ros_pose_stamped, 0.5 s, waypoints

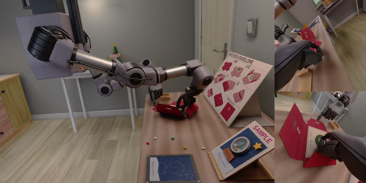R 594 -48 14, 0 -8 -100, -35 93 -7, 0, tips 33 78 95, 27 114 120, 5 40 64, -11 38 59, -27 36 55. L 456 162 2, 4 -11 -99, -2 99 -11, 0, tips 33 -78 94, 26 -109 122, 5 -40 64, -11 -37 59, -27 -36 55. Base. Camera 315 -911 456, 3 94 -33, 99 -7 -10
right_pose: {position: {x: 0.5942, y: -0.0479, z: 0.0139}, orientation: {x: 0.178, y: -0.983, z: 0.040, w: 0.010}}
right_gripper: {position: 0.0000}
right_thumb: {thumb_x: 0.0329, thumb_y: 0.0782, thumb_z: 0.0946}
right_index: {index_x: 0.0268, index_y: 0.1136, index_z: 0.1196}
right_middle: {middle_x: 0.0050, middle_y: 0.0404, middle_z: 0.0642}
right_ring: {ring_x: -0.0112, ring_y: 0.0377, ring_z: 0.0587}
right_little: {little_x: -0.0267, little_y: 0.0357, little_z: 0.0545}
left_pose: {position: {x: 0.4560, y: 0.1620, z: 0.0020}, orientation: {x: -0.012, y: 0.998, z: -0.054, w: 0.018}}
left_gripper: {position: 0.0000}
left_thumb: {thumb_x: 0.0330, thumb_y: -0.0780, thumb_z: 0.0943}
left_index: {index_x: 0.0263, index_y: -0.1091, index_z: 0.1220}
left_middle: {middle_x: 0.0050, middle_y: -0.0401, middle_z: 0.0640}
left_ring: {ring_x: -0.0112, ring_y: -0.0373, ring_z: 0.0587}
left_little: {little_x: -0.0269, little_y: -0.0364, little_z: 0.0546}
base: {forward: 0.0000, left: 0.0000, turn_left: 0.000}

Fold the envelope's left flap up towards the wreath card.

right_pose: {position: {x: 0.5902, y: -0.0516, z: 0.0020}, orientation: {x: 0.178, y: -0.982, z: 0.064, w: 0.008}}
right_gripper: {position: 0.0002}
right_thumb: {thumb_x: 0.0331, thumb_y: 0.0781, thumb_z: 0.0945}
right_index: {index_x: 0.0247, index_y: 0.0960, index_z: 0.1252}
right_middle: {middle_x: 0.0050, middle_y: 0.0404, middle_z: 0.0641}
right_ring: {ring_x: -0.0110, ring_y: 0.0377, ring_z: 0.0587}
right_little: {little_x: -0.0266, little_y: 0.0356, little_z: 0.0548}
left_pose: {position: {x: 0.4587, y: 0.1585, z: 0.0011}, orientation: {x: -0.016, y: 0.998, z: -0.051, w: 0.019}}
left_thumb: {thumb_x: 0.0331, thumb_y: -0.0781, thumb_z: 0.0943}
left_index: {index_x: 0.0266, index_y: -0.1097, index_z: 0.1212}
left_middle: {middle_x: 0.0050, middle_y: -0.0397, middle_z: 0.0645}
left_ring: {ring_x: -0.0108, ring_y: -0.0367, ring_z: 0.0594}
left_little: {little_x: -0.0266, little_y: -0.0365, little_z: 0.0545}
base: {forward: -0.0001, left: -0.0001, turn_left: 0.000}
